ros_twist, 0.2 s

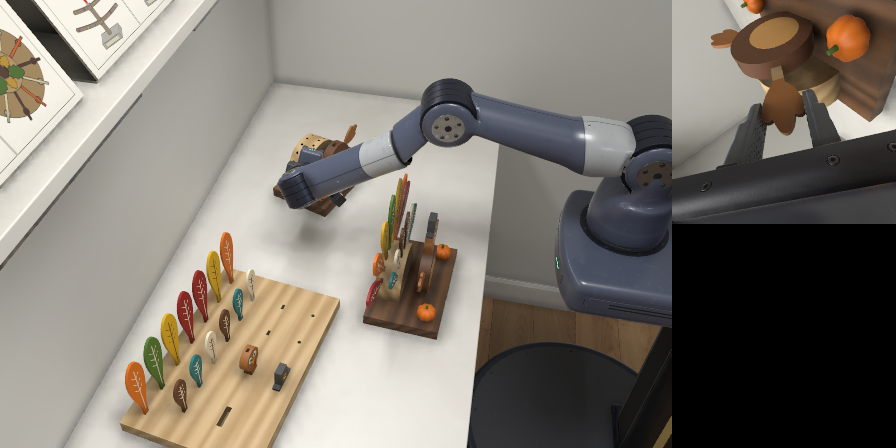R 719 -132 117, 12 -89 -44, 15 45 -88, 37. Base. Camera 377 1083 1096, 17 -72 -68, -97 -23 0

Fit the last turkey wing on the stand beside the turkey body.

twist: {linear: {x: -0.002, y: -0.007, z: -0.003}, angular: {x: 0.00, y: 0.00, z: 0.00}}
gripper: {position: 0.000}
cmd_vel: {linear: {x: 0.000, y: 0.000}, angular: {z: 0.00}}
